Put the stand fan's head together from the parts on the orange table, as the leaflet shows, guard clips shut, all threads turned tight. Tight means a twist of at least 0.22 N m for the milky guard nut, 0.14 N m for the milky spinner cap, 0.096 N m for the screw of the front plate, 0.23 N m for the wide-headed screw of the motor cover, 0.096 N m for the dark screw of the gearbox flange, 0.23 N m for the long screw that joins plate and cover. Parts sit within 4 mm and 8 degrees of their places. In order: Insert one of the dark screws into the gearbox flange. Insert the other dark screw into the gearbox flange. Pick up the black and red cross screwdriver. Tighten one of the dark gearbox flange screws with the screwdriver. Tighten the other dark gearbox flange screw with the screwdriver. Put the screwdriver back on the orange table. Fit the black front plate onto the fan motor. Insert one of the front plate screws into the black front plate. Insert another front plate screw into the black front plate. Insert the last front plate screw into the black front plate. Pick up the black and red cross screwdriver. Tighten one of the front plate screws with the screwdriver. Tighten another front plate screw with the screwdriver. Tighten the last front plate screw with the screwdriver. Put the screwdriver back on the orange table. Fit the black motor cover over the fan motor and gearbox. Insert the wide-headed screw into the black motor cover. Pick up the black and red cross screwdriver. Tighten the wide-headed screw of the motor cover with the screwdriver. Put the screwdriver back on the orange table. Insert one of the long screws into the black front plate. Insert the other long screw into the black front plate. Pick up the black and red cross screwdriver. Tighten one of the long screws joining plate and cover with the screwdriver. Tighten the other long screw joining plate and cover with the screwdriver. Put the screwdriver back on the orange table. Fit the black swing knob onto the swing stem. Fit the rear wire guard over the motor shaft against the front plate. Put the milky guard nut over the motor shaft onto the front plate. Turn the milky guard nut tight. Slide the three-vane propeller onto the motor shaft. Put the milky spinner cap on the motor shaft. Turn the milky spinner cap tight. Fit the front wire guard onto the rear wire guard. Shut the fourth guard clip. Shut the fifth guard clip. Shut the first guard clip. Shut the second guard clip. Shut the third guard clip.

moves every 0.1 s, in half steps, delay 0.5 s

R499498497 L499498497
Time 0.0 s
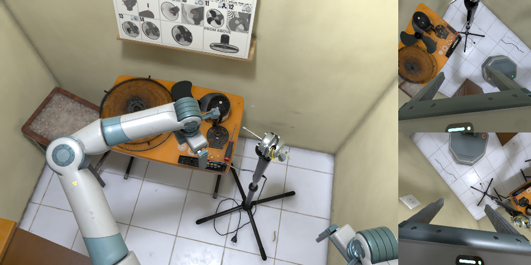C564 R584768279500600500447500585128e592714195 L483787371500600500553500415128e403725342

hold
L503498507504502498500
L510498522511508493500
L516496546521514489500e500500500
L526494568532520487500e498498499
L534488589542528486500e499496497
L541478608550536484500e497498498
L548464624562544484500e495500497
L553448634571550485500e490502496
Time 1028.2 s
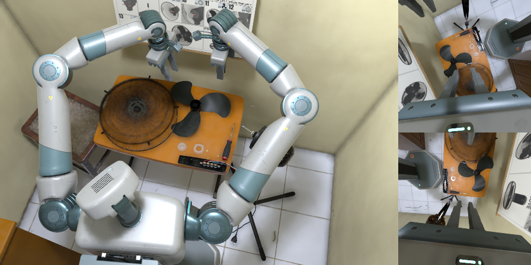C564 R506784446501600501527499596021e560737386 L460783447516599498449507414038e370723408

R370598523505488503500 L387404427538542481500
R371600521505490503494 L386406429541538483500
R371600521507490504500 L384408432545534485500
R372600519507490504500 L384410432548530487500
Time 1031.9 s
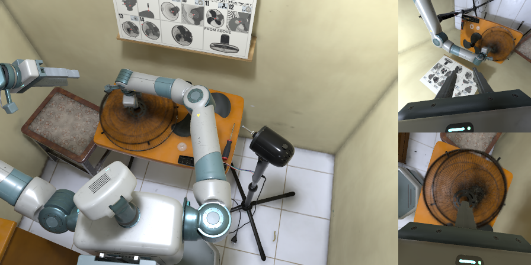C564 R413868464494599514505487599000e490783415 L394729408554571545421561498050e295735362

R501502498
hold
hold
R500506500
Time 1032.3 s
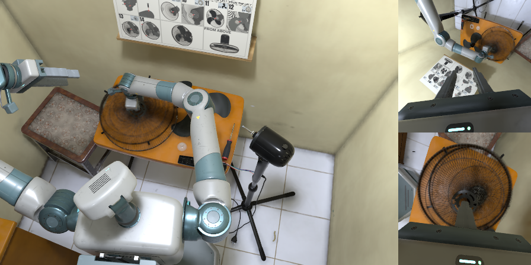C564 R413877465493599514506487599000e489789415 L394729409554571545421561498050e295735362

R499516502
R501524503
R501526503
R501518503
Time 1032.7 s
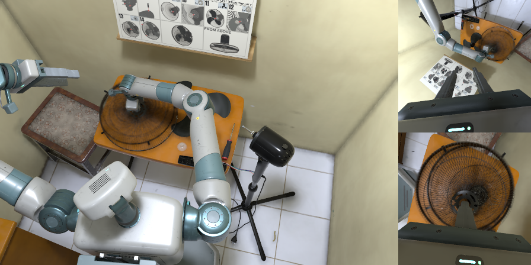C564 R413878465493599514506487599000e489789415 L394729408554571545421561498050e295735362

hold
hold
hold
hold
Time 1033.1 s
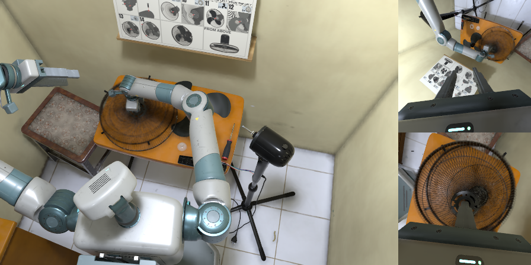C564 R413881466493599514506487599000e488791414 L394729409554571545421561498050e295735362

R502498497500500500522
hold
hold
hold
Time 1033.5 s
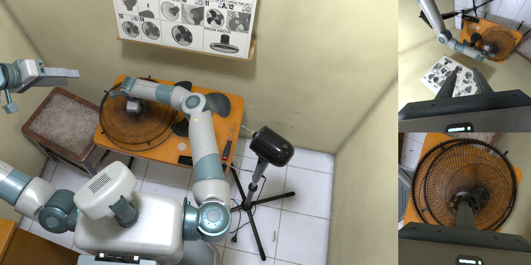C564 R413883466493599514506487599000e488792414 L394729409554571545421561498050e295735362

hold
hold
hold
hold
hold
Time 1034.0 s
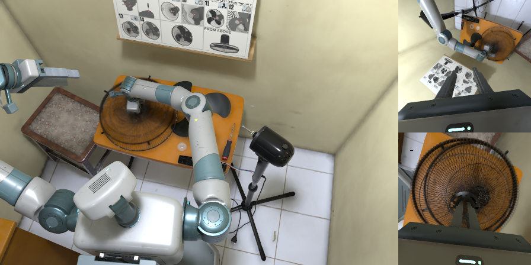C564 R413883466493599514506487599012e488792414 L394729409554571545421561498050e295735362

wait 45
R501482498
R501466498
R501438498
R501416498
R501402498
R501398498
R503396499
R501400498
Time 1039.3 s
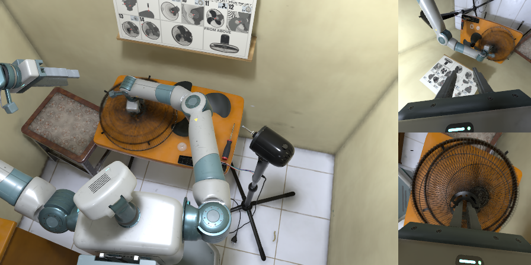C564 R413881466493599514506487599013e488790414 L394729409554571545421561498050e295735362

R502426497
R501454498
R502480497
hold
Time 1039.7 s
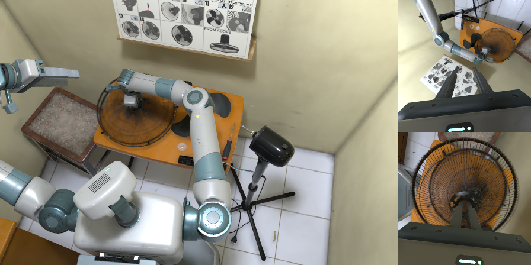C564 R413867466493599514506487599013e490781415 L394729409554571545421561498050e295735362

hold
hold
hold
hold
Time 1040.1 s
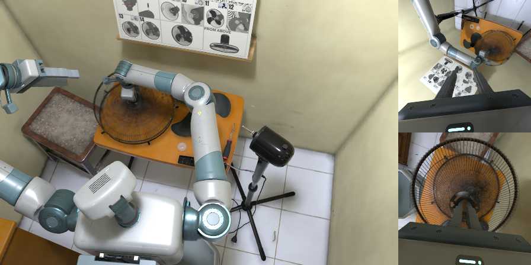C564 R413856466493599514506487599013e491776415 L394729408554571545421561498050e295735362

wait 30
R506476490497512508500
R512458484494524513500e532476501
R518442478491534518500
R521436478490538520500
R520434475490538520500
R518434476488538519500
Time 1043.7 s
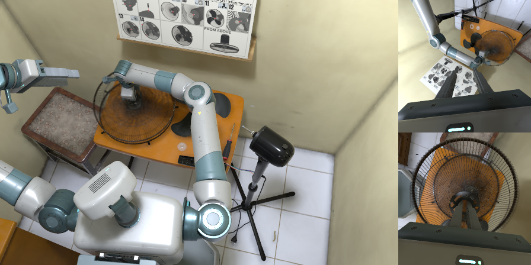C564 R413856466493599514506487599013e491776415 L394729409554571545421561498050e295735362

R519436474488538519500
R519434474488538519500
R520434475488538519500
R522434476488538519500
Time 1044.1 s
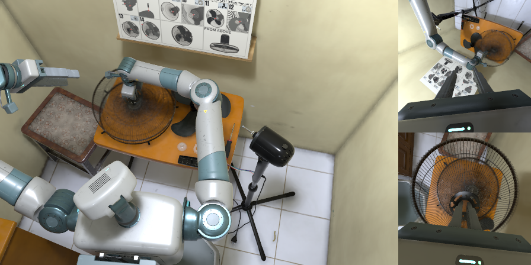C564 R415848463486598511525492597013e500770415 L394729409554571545421561498050e295735362

R520432475487538520500
R520432475487538520500
R520432475486538519500
R522432476486538519500
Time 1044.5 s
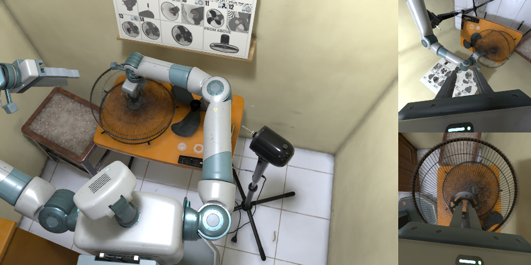C564 R418838460478597509545502589013e509766414 L394729409554571545421561498050e295735362

R522432476487538518500
R522432476486538519500
R522432476486538519500
R522432476486538519500
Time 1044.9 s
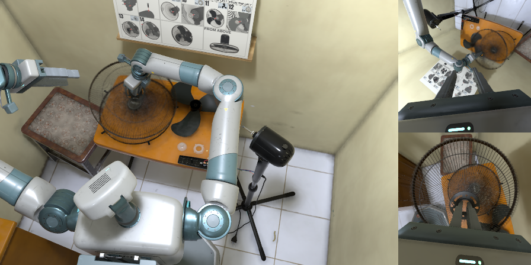C564 R420828456470595508562513577013e519763412 L394729409554571545421561498050e294735362

R522430476486538519500
R522430476486536519500
R521430478486536519500
R523430479485536521500
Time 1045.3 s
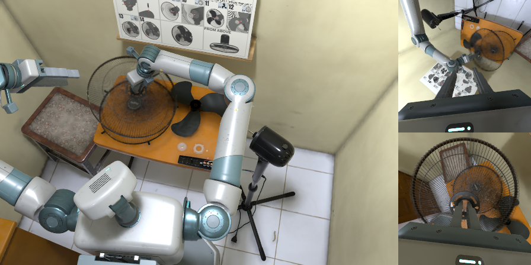C564 R424818453462592508575526561013e527759410 L394729409554571545421561498050e294735362

R523430479485536521500
R523430479483536520500e547474473
R523428479483536520500
R523426479483536520500
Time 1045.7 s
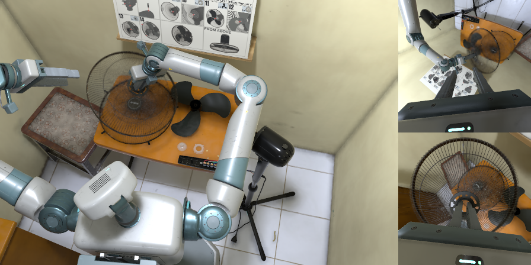C564 R427808449454588510583538541013e536755406 L394729409554571545421561498050e294735362

R523428479485534521500
R523428479483534523500 L503496499500504500500
R523428479483534523500 L505490510494516491500
R524428480483534523500 L507482523486530482500
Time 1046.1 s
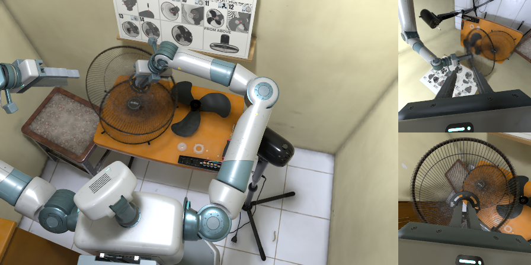C564 R430797446447584512584550520013e543751402 L394729409554571545421561498050e294735362

R523426482482534524500 L508474533479540473500
R522428480482532524500 L506470539476544466500
R522426480482532524500 L508468540479546461500
R523426479482530524500 L510466541483546459500
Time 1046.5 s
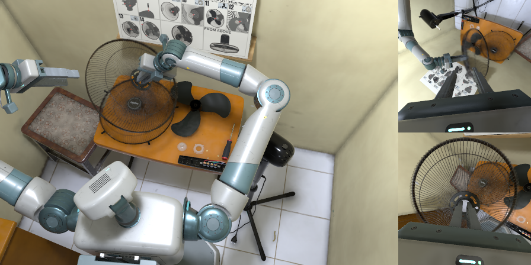C564 R433786444440579516580560498013e551747397 L394729409555571544421562499050e294735363

R524424477481530526500 L509466543488544455500
R523424479481530526500 L509464546490542451500
R523422479480530528500 L510464549494538449500
R523424479480528528500 L511466550496536446500e522554556
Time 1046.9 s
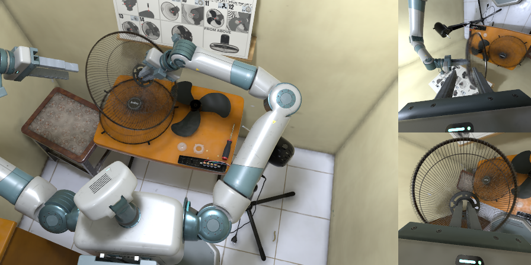C564 R436776441434572520569569478013e557744392 L395726414571566524431572507050e295742369

R523422479482528529500e534482460 L512466552497532444500
R524424477482526529500e535484458 L514466553498530442500
R523422479482526529500 L514466553499526441500
R523426479482524529500 L519468552499524441500
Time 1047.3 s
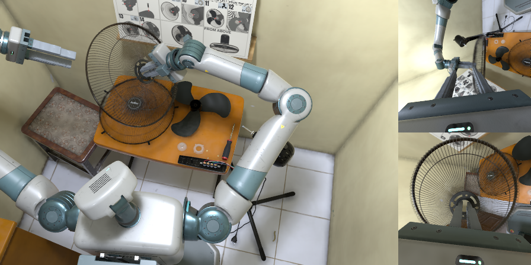C564 R440764438429565525554574459013e563741386 L396721421588547499453587515050e297750378

R517444485487518520500 L534472540498518450500
L547476522498512461500
L543482506499508476500
R503492495501500503500
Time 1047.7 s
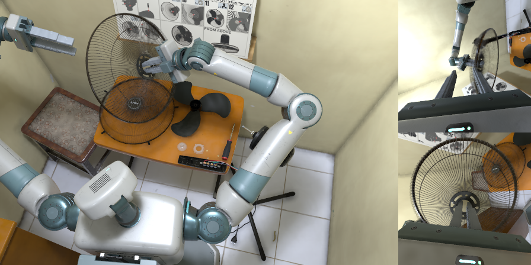C564 R443753435424557530534576444013e569738379 L398716430596519482484597519050e301758386

L512494496
L504498498501500498500
hold
hold
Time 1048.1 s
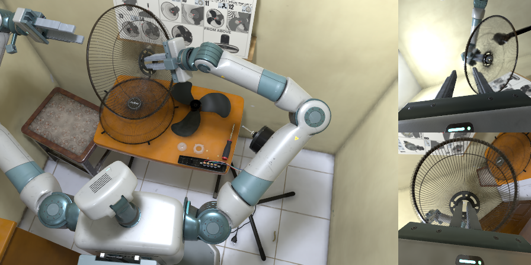C564 R445745433421551534521574436013e572736375 L403712436596494472512598519050e307766394

L502498497
hold
hold
hold
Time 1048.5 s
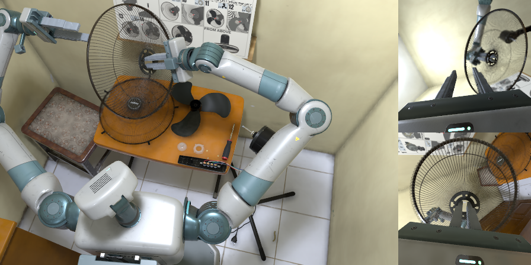C564 R445744433421551534520575436013e572737375 L405711436595490471516597519050e308767395

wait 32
L523498493
L545498488
L562496484
L568496481
L567494480
L559494480
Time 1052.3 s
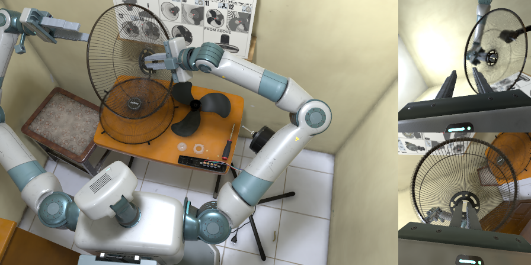C564 R445744433421551534520575437013e572737375 L406711436595490471516597519050e308767395

L542494486500498500500
L524496489
hold
hold
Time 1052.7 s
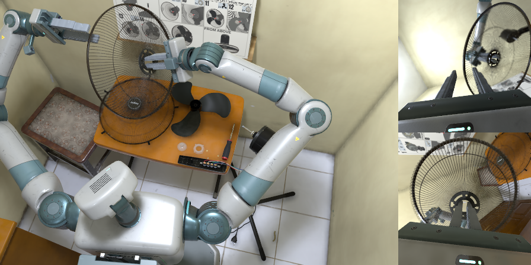C564 R445744433421551534520575436013e572737375 L416711434595490471516597519050e311767398

hold
hold
L502498497
L502498497500500500460
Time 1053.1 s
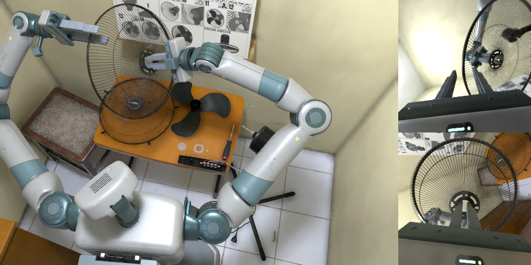C564 R445744433421551534520575437013e572737375 L421710432595490471516597519050e312766399

L502498497500500500460
L502498497500500500471
hold
hold
hold
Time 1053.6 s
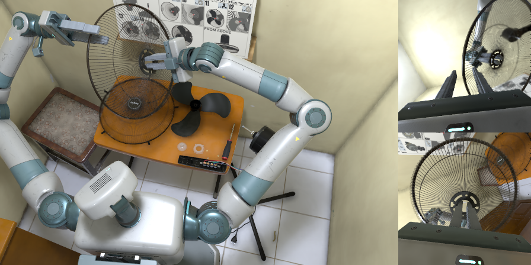C564 R445744433421551534520575437013e572737375 L421710432595490472516597519029e312766399

hold
hold
hold
hold
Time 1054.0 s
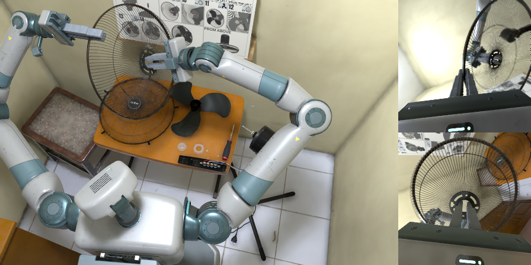C564 R446744433421551534521574436013e572736375 L421711433596492472514597519007e312766398

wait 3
R498496499501500503494
R498496496501500503494
hold
R498498496500500500495
hold
R499500497500500500500
hold
hold
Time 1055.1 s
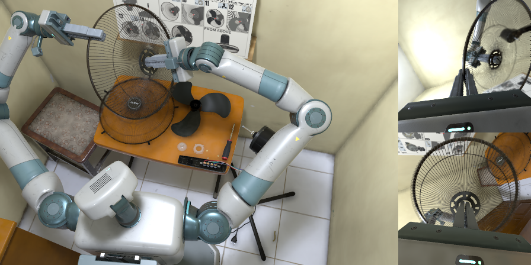C564 R445744433421551534520574436004e572737375 L421711433596492472514597519007e312766398

hold
hold
hold
hold
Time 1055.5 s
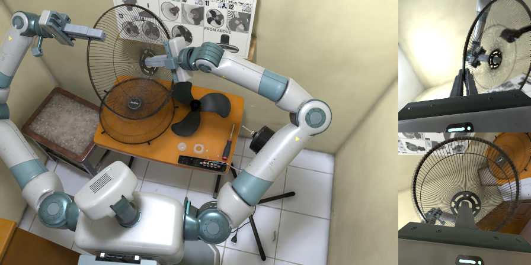C564 R445744433421551534520574436000e572736375 L421711433596492472514597519007e312766399

hold
hold
R499500497
hold
hold
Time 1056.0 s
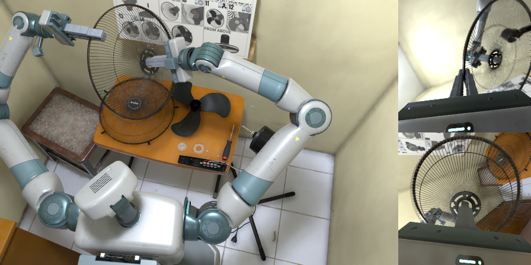C564 R445744433421551534520574436000e572737375 L421710432595491472515597519007e312766399

hold
R515488491
R528480485
R542472479
R547470477
R548468476
R546470479
R532478482 L499496497
hold
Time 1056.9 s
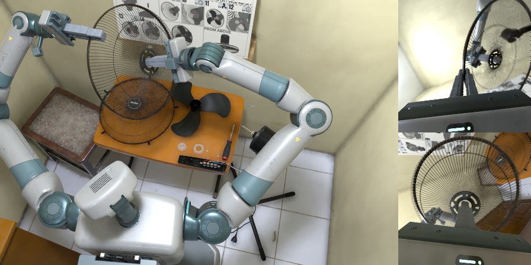C564 R447743432421550534520574436000e574737373 L421710433595491472515597519007e312766399

hold
hold
hold
hold
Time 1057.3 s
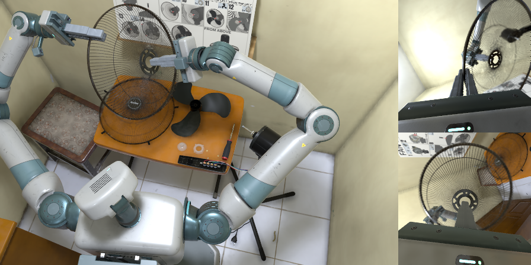C564 R454738429421550534520575436000e578738369 L421710432595491472515597519007e312766399

R549522481515492479521 L525520490506502501500
R597546466530482460540 L549546481511502505500e513506513
R637564451540474443532 L570568475516502508500
R654572445542470437523 L579574472519504507500
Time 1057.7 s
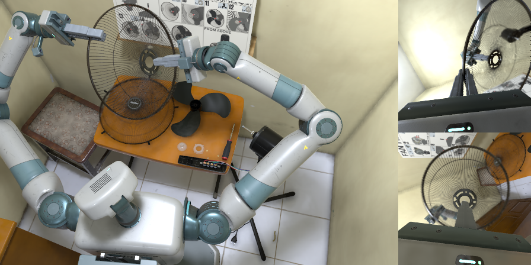C564 R456737428421550534520574436000e578738369 L421710432595491472515597519007e312766399

R656574442539466434500e556530429 L579578472519504507500
R656576442535462432522e552530429 L575578471519504507500
R654578443531458435500 L574578473519504507500
R653580440527454434522 L572578472519504507500
R651582439523450437500 L574578473520504505500
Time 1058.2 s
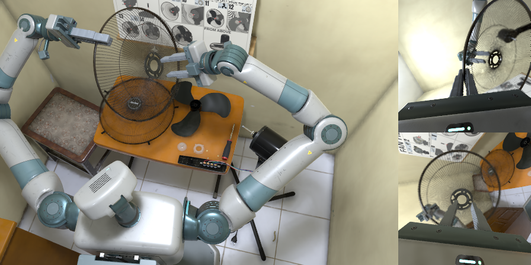C564 R470744424429561536541577451056e586742360 L428718430596496471512596524007e313767400

R651584439519448439518 L575578471520506505500
R648586437514442443500 L573580470521506504500
R647586434511440445500e537556426 L570580471521506504500
R644588432507436448500e533554424 L571580469521506504500
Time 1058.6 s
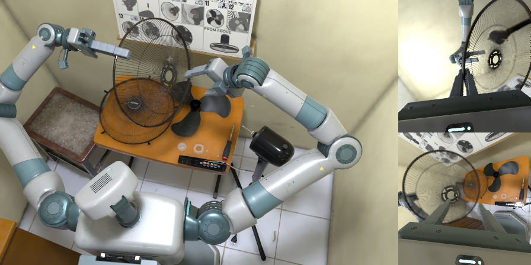C564 R494756415446575537573564477099e594748348 L440730426595504469507594535007e317769403

R642588431504432448500 L570578468521506504500
R641588430499428452500 L570578468522506502500
R640588427497426456500 L568580470522506502500
R635588427493426458500 L568580470522506502500
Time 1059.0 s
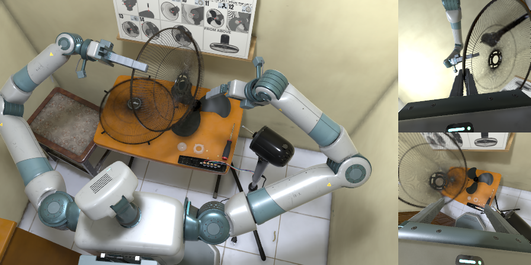C564 R518770406462587532592538507125e601757337 L452743422594511467505589545007e322773407

R627588428493430462500 L568580470522506502500
R593590445492444471500 L568580467525508501500
R556590467493464481500 L565580468523508500500
R524566484495480490500 L565580468523508500500e549518524
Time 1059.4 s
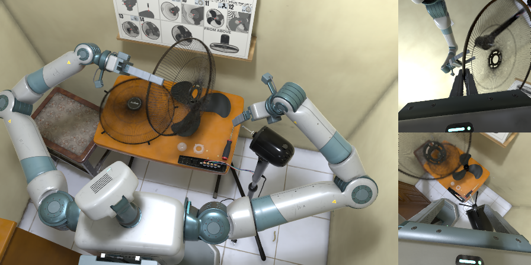C564 R541784395476594523590512542125e606766324 L463756418593517466504584555007e328775411

R509538494 L565580468523508500500
L566578466524508499500
L567574461523508498500
L568560455517506499500
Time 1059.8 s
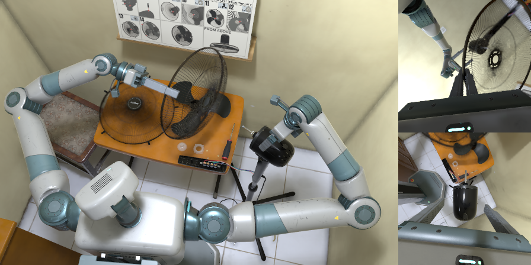C564 R559798385487598513570499571125e607773312 L475770413591523466505576565007e336778415

L563544452
L545526462506502499500
hold
hold
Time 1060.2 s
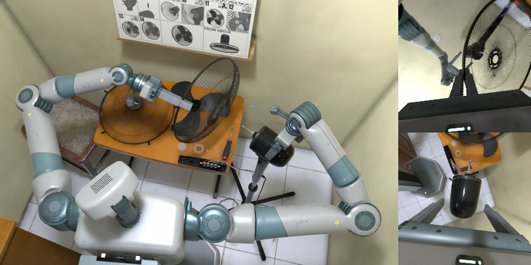C564 R562805384490599511566499575125e608775311 L486783408589528465507568573007e344780419

hold
hold
hold
hold
